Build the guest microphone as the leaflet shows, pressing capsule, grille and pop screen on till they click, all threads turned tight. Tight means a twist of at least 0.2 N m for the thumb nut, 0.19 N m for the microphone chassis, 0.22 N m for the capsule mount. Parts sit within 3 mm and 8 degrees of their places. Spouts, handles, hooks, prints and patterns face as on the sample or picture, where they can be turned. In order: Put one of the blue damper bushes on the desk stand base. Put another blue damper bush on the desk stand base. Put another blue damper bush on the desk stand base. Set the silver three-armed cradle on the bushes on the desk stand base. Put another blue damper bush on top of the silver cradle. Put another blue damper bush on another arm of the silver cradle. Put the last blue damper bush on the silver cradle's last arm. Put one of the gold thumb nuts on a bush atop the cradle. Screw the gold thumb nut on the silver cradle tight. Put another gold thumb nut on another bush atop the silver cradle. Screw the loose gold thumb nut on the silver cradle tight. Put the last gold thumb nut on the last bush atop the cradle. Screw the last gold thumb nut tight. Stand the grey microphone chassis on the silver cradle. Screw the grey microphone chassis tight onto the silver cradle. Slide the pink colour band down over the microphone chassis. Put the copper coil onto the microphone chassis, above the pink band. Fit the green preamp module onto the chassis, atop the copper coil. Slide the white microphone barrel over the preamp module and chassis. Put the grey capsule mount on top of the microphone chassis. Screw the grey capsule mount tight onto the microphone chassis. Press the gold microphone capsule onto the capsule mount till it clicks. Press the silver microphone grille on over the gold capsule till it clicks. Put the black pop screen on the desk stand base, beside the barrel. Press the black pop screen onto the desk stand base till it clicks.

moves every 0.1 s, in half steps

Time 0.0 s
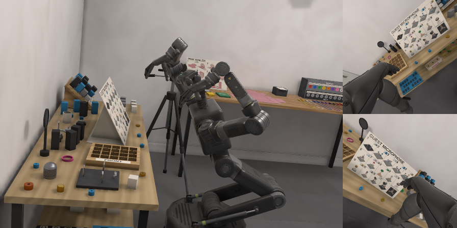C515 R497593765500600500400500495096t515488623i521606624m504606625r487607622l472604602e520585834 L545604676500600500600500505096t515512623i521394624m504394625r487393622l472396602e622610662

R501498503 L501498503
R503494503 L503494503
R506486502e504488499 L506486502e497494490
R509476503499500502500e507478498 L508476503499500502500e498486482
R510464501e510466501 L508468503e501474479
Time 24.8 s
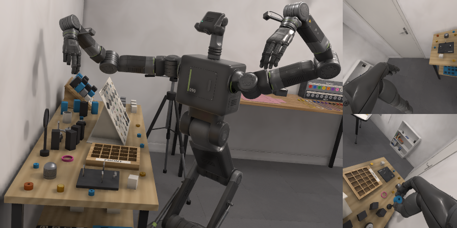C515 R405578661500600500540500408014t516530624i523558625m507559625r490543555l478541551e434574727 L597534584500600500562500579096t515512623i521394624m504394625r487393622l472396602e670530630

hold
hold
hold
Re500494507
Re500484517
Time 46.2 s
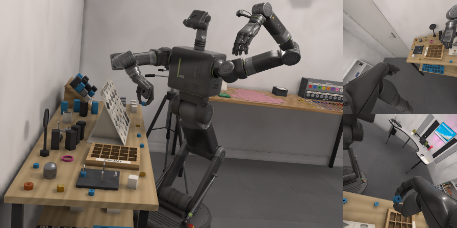C515 R488612687500600501598500482014t515530624i524559625m507558626r490543556l478542551e442577762 L588534671500600500561500579096t515512623i521394624m504394625r487393622l472396602e660530718

R579524429497492500500
R575538434497492500500m499493496
R565554441498492499500e578510441
R547576458498492499500e562510459
R527584475497494500500e542510474
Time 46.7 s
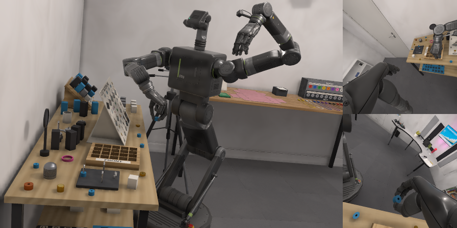C515 R505626672500600501599500489014t515530624i524559625m506558625r490543556l478542551e462579746 L588534671500600500561500579096t515512623i521394624m504394625r487393622l472396602e660530719

R509574492499496502500e525514487
R501552498500496500500
R499526502
hold
hold
hold
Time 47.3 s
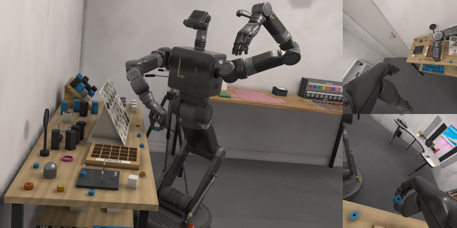C515 R505636671500600500600500491014t515530624i524559625m506558625r490543556l478542551e466582744 L588534671500600500561500579096t515512623i521394624m504394625r487393622l472396602e660530719

hold
R498498503
R498498506
hold
Ri498492498m500494498
R499496502
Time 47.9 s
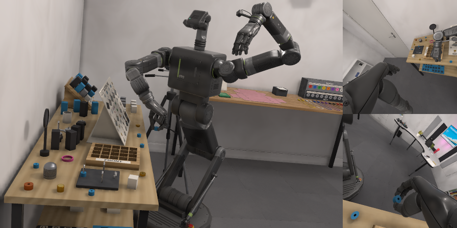C515 R505636671500600500600500491014t515530624i524559626m506558625r490543556l478542551e465582744 L588534671500600500561500579096t515512623i521394624m504394625r487393622l472396602e660530719

hold
hold
B501503497
B503508493
B506514487
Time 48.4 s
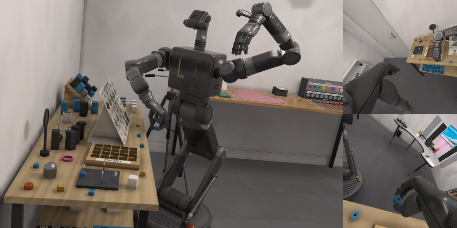C515 R505635671500600500600500491014t515530624i524559626m506558625r490543556l478542551e465582744 L587533671500600500562500579096t515512623i521394624m504394625r487393622l472396602e660530716

B509520482
B512527477
B515532472
B517536468
R497500501 B519541463
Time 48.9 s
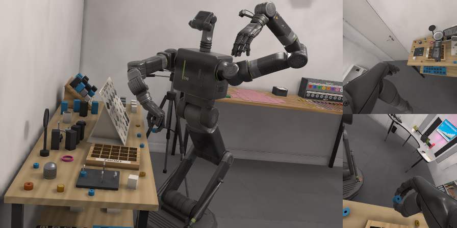C515 R503635662500600500598500483014t515530624i524559626m506558625r490543556l478542551e469582737 L585534656500600500568500574096t515512623i521394624m504394625r487393622l472396602e661530693

B521546459
B523549456
B525553452
B526555450
B528558447
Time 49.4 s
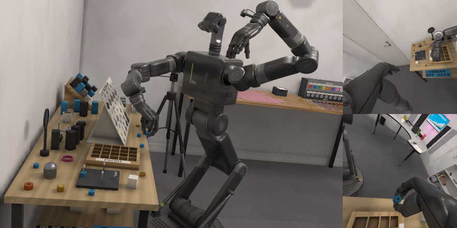C515 R495635645500600500594500466014t515530624i524559626m506558625r490543556l478542551e475582725 L575533623500600500580500561096t515512623i521394624m504394625r487393622l472396602e657530650

Rt500513497i498492497m500495498 B529560446
B529561445
B529560446
B530562444
B529560446
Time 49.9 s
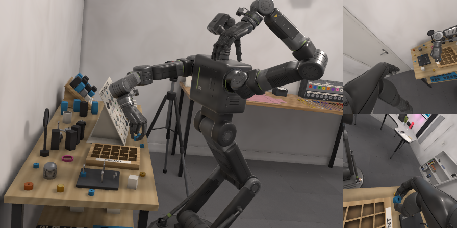C515 R483635626500600500585500448013t513530625i524558626m506558626r490543556l478542551e479582710 L557534589500600500590500543096t515512623i521394624m504394625r487393622l472396602e642530599

Rt503513496 B528559447
B527557448
B526555450
B525553452
B523549456
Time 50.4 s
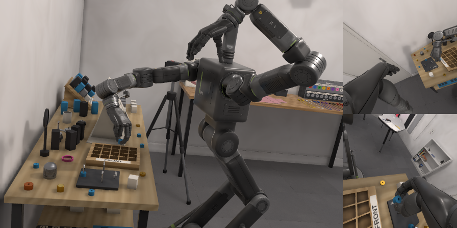C515 R468635612500600501574500433013t514530624i524558626m506558626r490543556l478542551e480582695 L534534562500600500597500526096t515512623i521394624m504394625r487393622l472396602e620530556

B521546459
B519541463
B517536467
B515532471
B512527477
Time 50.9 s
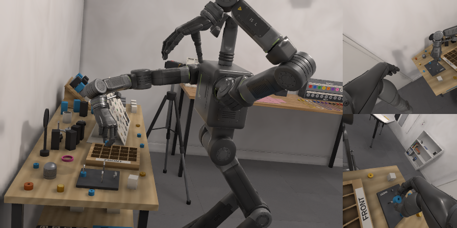C515 R455636603500600501564500423013t514530624i524558626m506558626r490543556l478542551e479582684 L514534545500600500599500513096t515512623i521394624m504394625r487393622l472396602e599529528

B509521482
B506515486
B503508492
hold
hold
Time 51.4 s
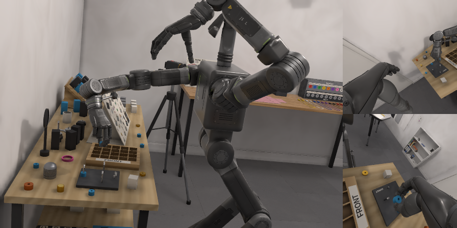C515 R452636601500600501561500421013t514530624i524558626m506558626r490543556l478542551e478582681 L508534540500600500600500509096t515512623i521394624m504394625r487393622l472396602e592529519

hold
Rt504513497i498492497
hold
hold
hold
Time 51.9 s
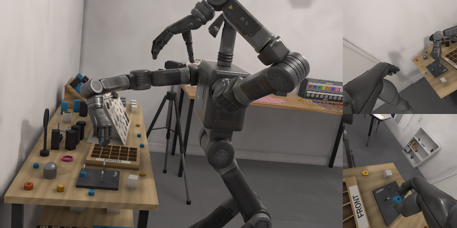C515 R452636601500600501561500421014t515530625i524559626m506558626r490543556l478542551e478582680 L508534540500600500600500509096t515512623i521394624m504394625r487393622l472396602e592530519

hold
R506512499498502500500
R513528494498504500500
R516544489500508500500
R516550489500510500500
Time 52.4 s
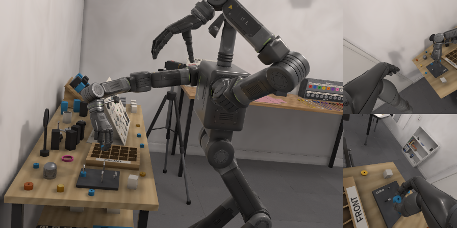C515 R453639600500600500559500420014t516530625i524559626m506558625r490543556l478542551e479586681 L508534540500600500600500509096t515512623i521394624m504394625r487393622l472396602e592530519

R513544492500510500500t501513496
R506532499500508500500 L500498502
R502522502
R502516502
R500508502
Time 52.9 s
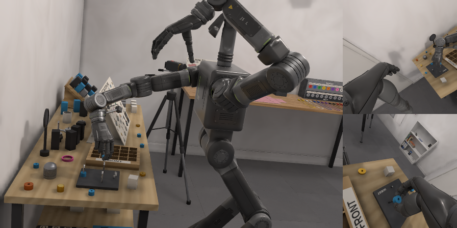C515 R456650598500600500554500416014t515530624i524558626m506558626r490543556l478542551e480591681 L508534540500600500600500509096t515512623i521394624m504394625r487393622l472396602e592530519

hold
hold
hold
R500500500t503517495i498490496m500493497
R501504496t503518494m500492496
R502510498t503519494
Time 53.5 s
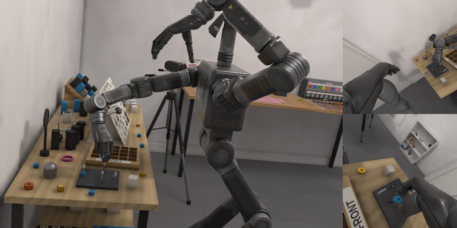C515 R455651598500600500554500416013t515530624i524558625m507558625r490543556l478542551e481591680 L508534540500600500600500509096t515512623i521394624m504394625r487393622l472396602e592530519

R502512500i498490496
R500510502
hold
hold
hold
R500508502
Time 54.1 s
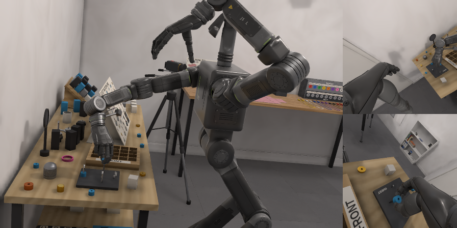C515 R455653598500600500554500416013t515530624i524558625m507558625r490543556l478542551e481592679 L508534540500600500600500509096t515512623i521394624m504394625r487393622l472396602e592530519

R500520502
R500528502
R500530502
R500532502e508510490
R500528502e506506491
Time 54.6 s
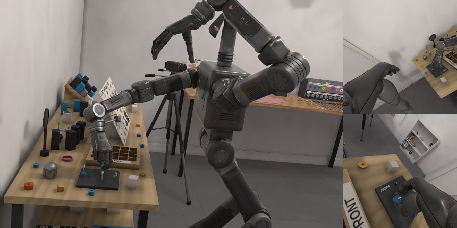C515 R455660597500600500554500416013t515530624i524558625m507558625r490543556l478542551e483595677 L508534540500600500600500509096t515512623i521394624m504394625r487393622l472396602e592530519

R500524502
R500520502
R500510502
hold
hold
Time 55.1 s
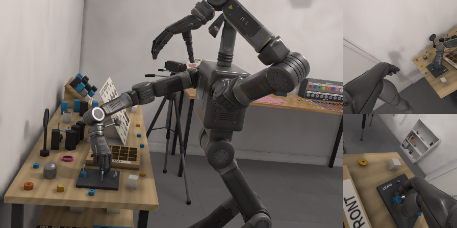C515 R456664597500600500554500416013t515530624i524558625m507558625r490543556l478542551e484597676 L508534540500600500600500509096t515512623i521394624m504394625r487393622l472396602e592530519

Rt502514496i498492497m499494497
R500496502t501505499i499497499m500498499
R500494502t500499500i500501500m500501500
R500492502t500499500i500501500
R501480504t500499500i500502500m500502500
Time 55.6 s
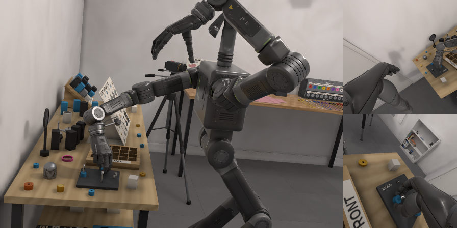C515 R455663597500600500554500416017t515528624i524560625m507559625r490543556l478542551e484597676 L508534540500600500600500509096t515512623i521394624m504394625r487393622l472396602e592530519

R501464508t500498500i500502500m500503500
R506442525498502500500t500495500i500507500m500508500r500499501l500499501
R511428549t500490500i500513500m500515500r500499502
R514438579500504500500t500486500i500516500m500520498r500498506l500499504e476470606
R518456600t500484500i500517500m499520496r500499504l501499503e486474616
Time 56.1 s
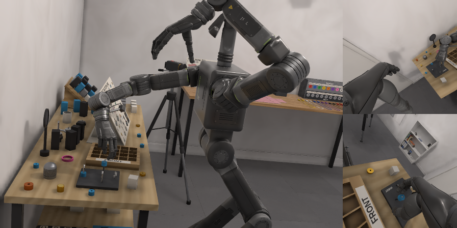C515 R458649609499600500552500415048t515516625i524577626m507581625r490541560l478540553e479591692 L508534540500600500600500509096t515512623i521394624m504394625r487393622l472396602e592530519

R523478610500504498500t500487500i500513500m500514499r500499506l501499506e498488618
R525488609t501494500m500504501r500499505e510494614
R525500609500502498500m500498502r500498503l500499504e519500608
R523504610502502500500m500497501r500500502l500500502e527498607
R524508612r500500501e532498602
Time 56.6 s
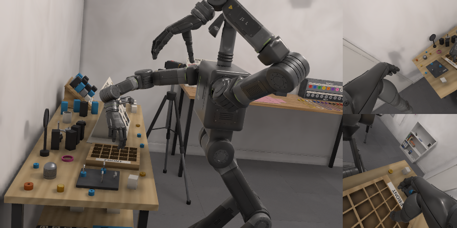C515 R464647637499600500550500414066t515507625i524587626m506588625r490540565l478539559e482589722 L508534540500600500600500509096t515512623i521394624m504394625r487393622l472396602e592530519

R523506610500502498500e540498599
R523506610500504498500e545496594
R523506610e550492591
R524506612502502500500e556490586
R523506610500502498500e561490581
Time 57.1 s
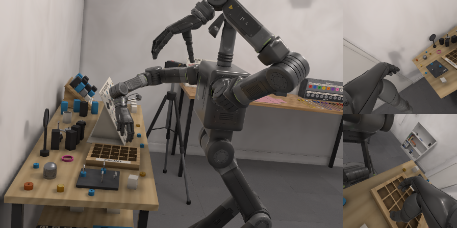C515 R470649665499600500548500412065t515507625i524587626m506588626r490540566l478539560e494588747 L508534540500600500600500509096t515512623i521394624m504394625r487393622l472396602e592530519

R521506610500502498500e564488576
R523508610502502500500e567486569
R521506610502504500500e568482563
R521506608
R523506610500502498500
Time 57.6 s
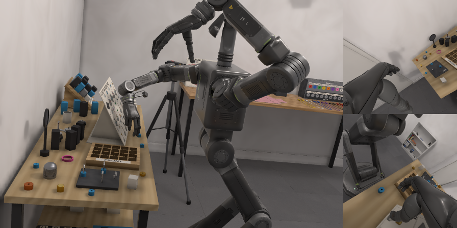C515 R476651693500600500546500411065t515507625i524587626m506587626r490540566l478539560e512584765 L508534540500600500600500509096t515512623i521394624m504394625r487393622l472396602e592530519

R523506608500502500500
R521508610
R521508608502504500500
R520510604
R519514594500502498500
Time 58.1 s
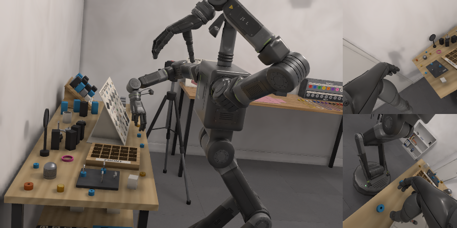C515 R482653721499600500544500410065t515507625i524587626m506587626r490540566l478539560e529578775 L509533541500600500600500509096t515512623i521394624m504394625r487393622l472396602e592530519

R511522565500502498500
R507528537
R500526512
R498520502
hold
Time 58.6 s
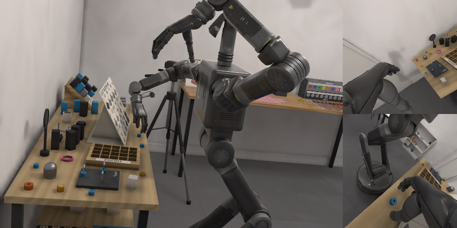C515 R484659728500600499543499410065t515507625i524587626m506587626r490540566l478539560e533578776 L509533541500600500600500509096t515512623i521394624m504394625r487393622l472396602e592530519

hold
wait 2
R498500500
R498508498t500505500i500495500m500494500
R497520496t500510500i500489500m500489500
R497528494t499511500i500488500m500488500
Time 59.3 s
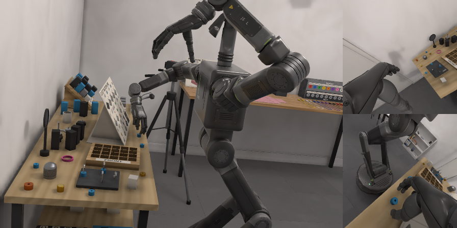C515 R484662728500600500543500410051t515514625i524579626m506579626r490540566l478539560e532579776 L509533541500600500600500509096t515512623i521394624m504394625r487393622l472396602e592530519

R497530496t499510500i500488500m500488500
R496526499t500510500i500487500m500487500e489504496
R498518500t500510500i500487500m500487500
R498510500t500511500i500488500m500488500
Rt500512500i499493500m500494500
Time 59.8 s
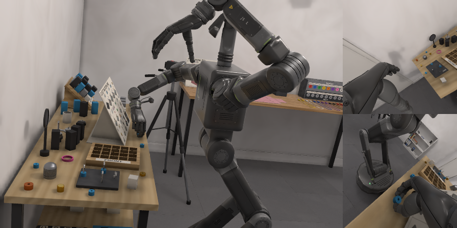C515 R483667728500600500543500410016t515529625i524560626m506560626r490540566l478539560e529581775 L509533541500600500600500509096t515512623i521394624m504394625r487393622l472396602e592530519

Rt500503499i499497499m500498499
Rt501506497i499496498m500496497r500500499l501500499
Rt501510496i499494498m500493497r500500497l501500497
Rt501512496i499494498
Rt501513497i499494498r500500497l501500497
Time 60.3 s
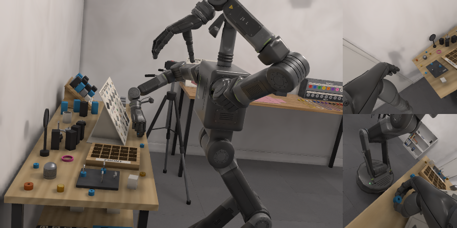C515 R483667728500600500543500410014t515530624i524559625m507559625r490540563l479539557e529581775 L509533541500600500600500509096t515512623i521394624m504394625r487393622l472396602e592530519

Rt501512497m499494497r500500497
Ri499494498m499493497r500500497l500500498
Rr500500497l500500498
hold
Rm500494498r500501497l500501498
hold
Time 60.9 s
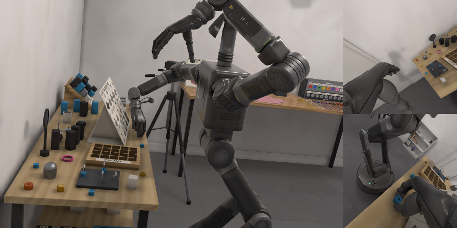C515 R483667728500600500543500410014t515530624i524558625m506559625r491540558l479540553e529581775 L509533541500600500600500509096t515512623i521394624m504394625r487393622l472396602e592530519

hold
Rr499501499l500501499
R498500498
R497500496
Rr500502499l500501499
R498500498
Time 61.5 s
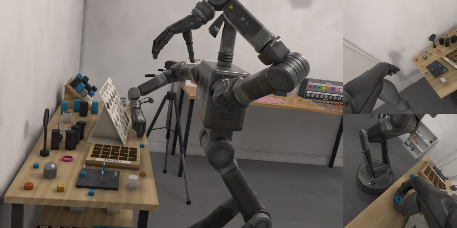C515 R483667727500600500543500410014t515530624i524558625m506559625r490542556l478542551e529581775 L509533541500600500600500509096t515512623i521394624m504394625r487393622l472396602e592530519

hold
R498496500
R497480496500502500500
R496460487500504500500
R491446459500508500500
